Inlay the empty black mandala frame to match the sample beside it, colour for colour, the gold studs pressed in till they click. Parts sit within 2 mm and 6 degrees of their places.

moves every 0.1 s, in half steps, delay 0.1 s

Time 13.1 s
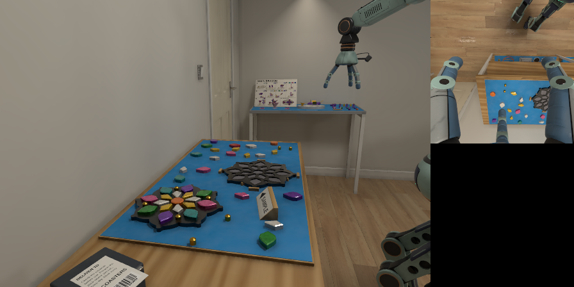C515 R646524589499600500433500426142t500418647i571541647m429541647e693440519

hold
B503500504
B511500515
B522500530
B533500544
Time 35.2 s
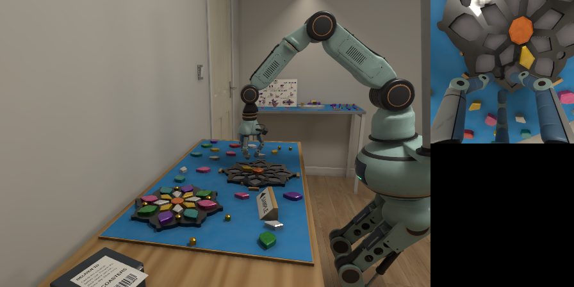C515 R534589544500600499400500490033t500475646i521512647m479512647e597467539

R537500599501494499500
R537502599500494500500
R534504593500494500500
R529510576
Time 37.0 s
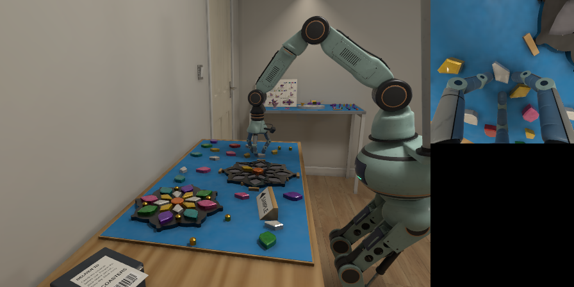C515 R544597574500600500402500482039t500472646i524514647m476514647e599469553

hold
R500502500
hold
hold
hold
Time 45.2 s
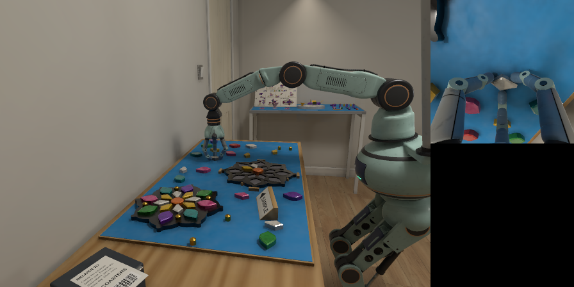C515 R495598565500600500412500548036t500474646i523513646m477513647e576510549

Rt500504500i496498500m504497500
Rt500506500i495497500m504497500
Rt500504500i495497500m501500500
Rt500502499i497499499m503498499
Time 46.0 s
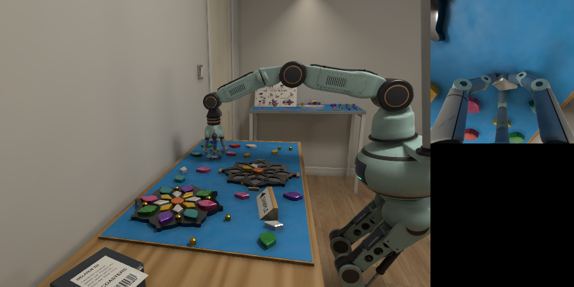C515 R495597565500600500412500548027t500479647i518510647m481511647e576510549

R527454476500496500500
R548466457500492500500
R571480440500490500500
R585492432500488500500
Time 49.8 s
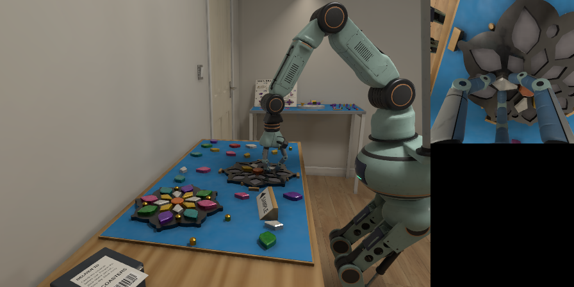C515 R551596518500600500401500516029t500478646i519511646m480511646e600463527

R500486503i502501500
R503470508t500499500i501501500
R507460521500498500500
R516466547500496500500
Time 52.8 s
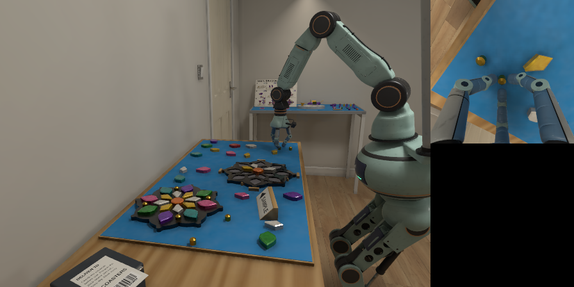C515 R575597600500600500400500496023t500481646i517510646m483510646e612463566

Rt500502500i498499500m502499500
Ri499499500
hold
Rt500498501i500500501m499501501
Rt500498501
hold
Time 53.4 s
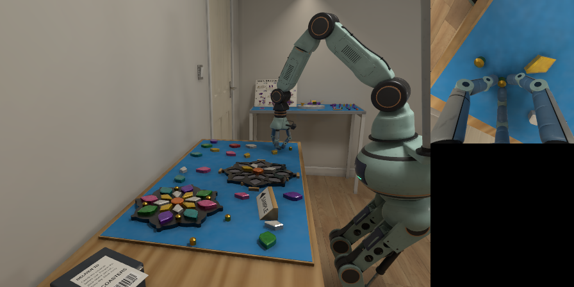C515 R575598600500600500400500496021t500482647i516509647m484509647e611464567

hold
Rt500505500i495497500m504497500
hold
Rt500506500i495497500m505497500
Rt500506500i494497500m505497500
Rt500503499i496498498m504498498
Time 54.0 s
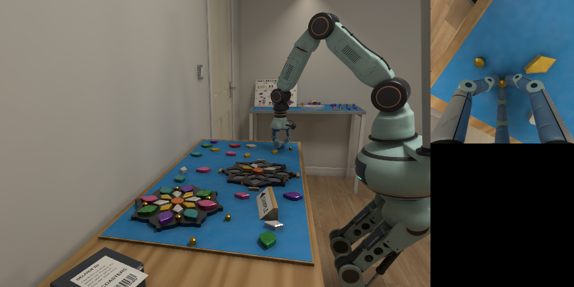C515 R575598600500600500400500496013t500486647i512507648m487508647e611464567

Rt500502498i496498497
hold
R500494500
R499482499
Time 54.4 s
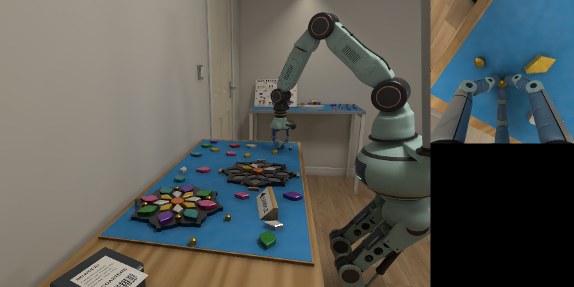C515 R575598600500600500400500496013t500486647i512507647m487507647e611463567

R494464494
R486452483
R470458459499502499500
R455474438499504499500
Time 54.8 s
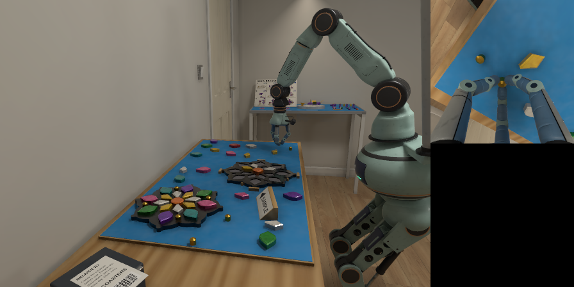C515 R574591598499600500400499496013t500486647i512507647m487507647e614460563

R440488421500506500500
R433496408500506500500
R432500404500506500500
R429502401500506500500
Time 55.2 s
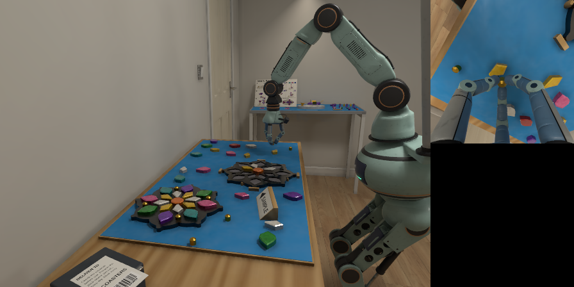C515 R562587581500600500400500500013t500486647i512507647m487507647e611458554

R429502401499506501500
R429500404499506501500
R430500405499506501500
R435502413499506501500
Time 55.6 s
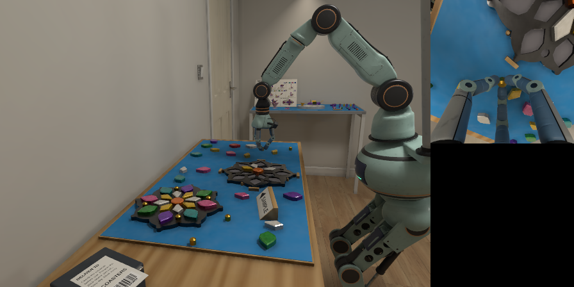C515 R544587556500600501400500506013t500486647i512507647m487507647e602463543

R446508427
R460514446499504501500
R479524470
R491530489
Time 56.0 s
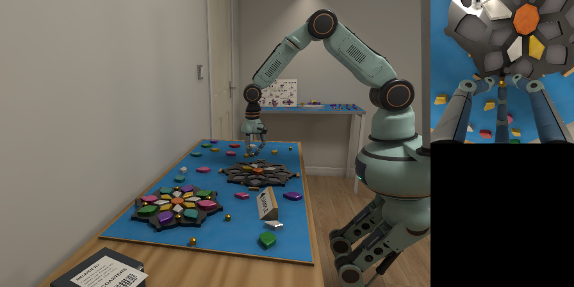C515 R535589542500600500400500509013t500486647i512507647m487507647e597467538

R497524497
R500514500
hold
hold
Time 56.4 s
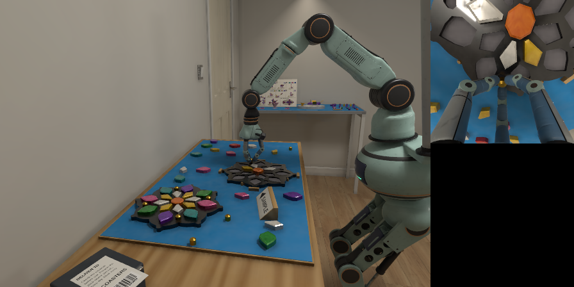C515 R533594541500600500400500509013t500486647i512507647m487507647e594470537

hold
R500500500
hold
Ri497499499m503497498
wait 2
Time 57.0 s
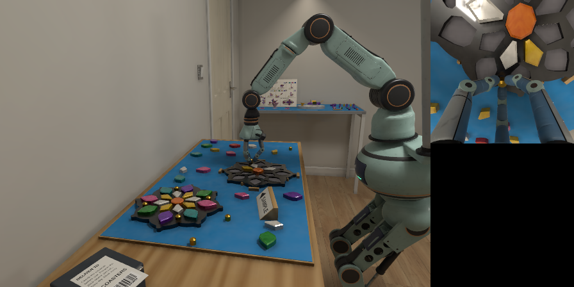C515 R533594541500600500400500509013t500486647i512507647m487507647e594470537

R500502500
R500506500
R500508500
R500510500
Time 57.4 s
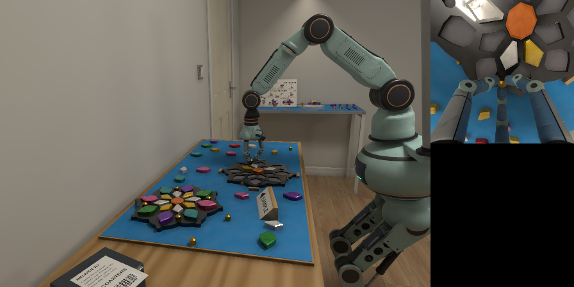C515 R533595541500600500400500509013t500486647i512507647m487507647e594470537

hold
R500504500
Ri497498499m502499499
hold
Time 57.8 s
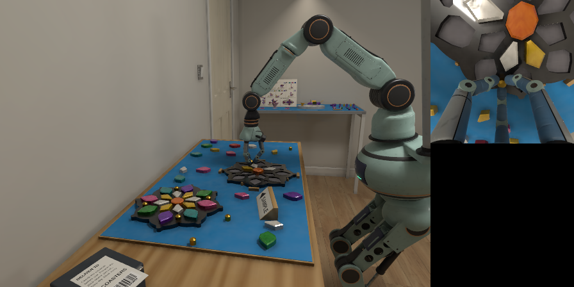C515 R533596541500600500400500509012t500485647i512507647m487506646e594471537

hold
Rt500502499i498499499m501500500
Rt500499500i500500499m500499500
Rt500498500i502502500m498501500
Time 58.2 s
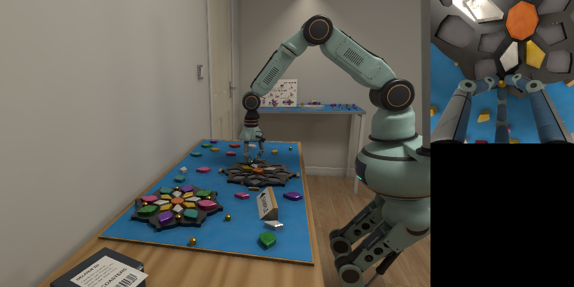C515 R533596541500600500400500509013t500485647i512506647m487507646e594471537

Rt500497500i502502500
Rt500498500
Rm500500499
R500498500
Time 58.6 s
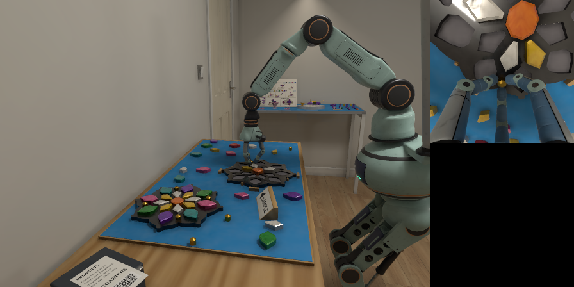C515 R533596541500600500400500509017t500483647i514507647m485507646e593471537

R500494500i502501501
R500486500i502501500m500500501
R500476500i501501500m500501501
R500474500
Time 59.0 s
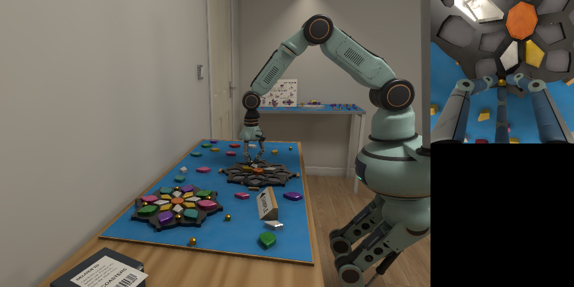C515 R533595541500600500400500509018t500482647i515508647m485507646e594470537

R500482500m500501500
R499490501
hold
hold
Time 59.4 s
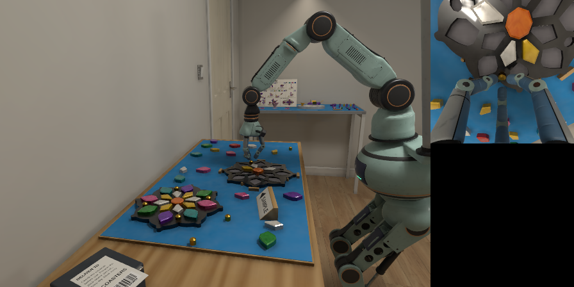C515 R533590541500600500400500509019t500482647i515509647m485508646e596468537

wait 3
Rt500506500i495497500m504498500
R501504499
R501506499t500506500i495497500m504498500
R500508500t500506499i495497499m504498500
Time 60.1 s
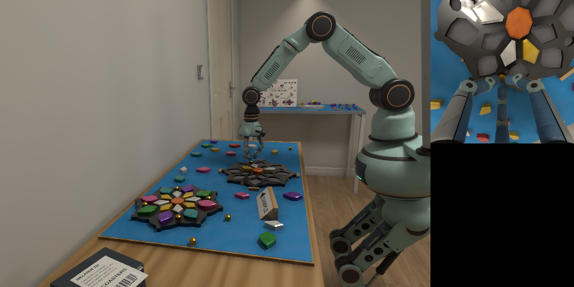C515 R534591541500600500400500509009t500488647i511506647m489507646e596468537

R500508500t500506500i495497500m504498500
R500510500t500505500i495497500m504498500
R500512500t500504500i495498500m504497500
R500512500i496498499m504497500
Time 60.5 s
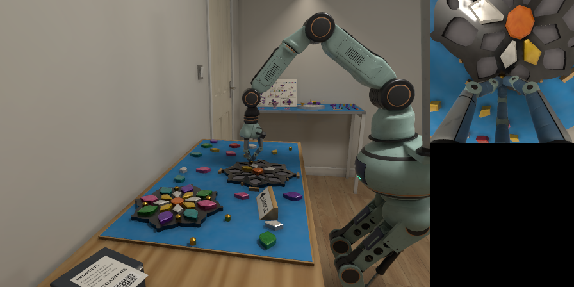C515 R534593541500600500400500509001t500493647i507504648m492505647e595469537

R500514500t500503499i496497498m503498499
R500518500t500506497i492495495m507496496
R500520500t500507496i491494494m508495494
R500522500i490494494
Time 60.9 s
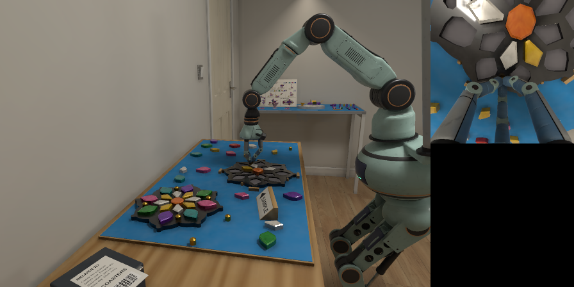C515 R534594541499600500400499509001t500493647i507505648m492505648e594470537

hold
Rt500508497i489493494m509494495
Rt500509496i488493493m510494494
Rt500510495i487492492m512493493
R500518500t500507497i491494495m508495496
R500510500t500502499i497498498m503498498
R499500501t500499500i501500500m499500500
R499494501t500496500i503502500m497502500
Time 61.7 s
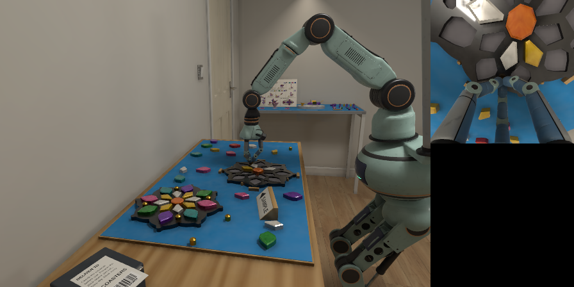C515 R534594541499600500400499509001t500493647i507505648m492505647e594470537

R499490501t500494500i505503500m495503500
R500482508500502500500t500483500i514508500m486508500
R499478521500506500500t500482500i515508499m486508500
R495484545500512500500m489506500
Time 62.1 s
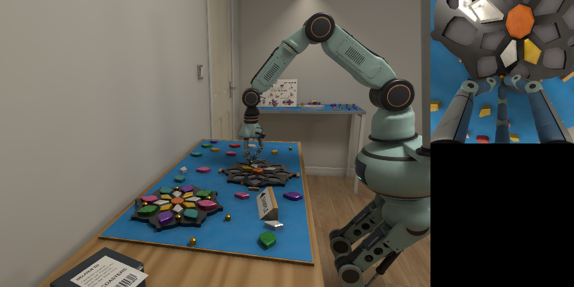C515 R533592542500600500400500510013t500486647i512508647m487508647e596469538

R489492571500518500500t500494500
R488500589500522500500
R489504596501522499500i501500500
R490510583501520499500
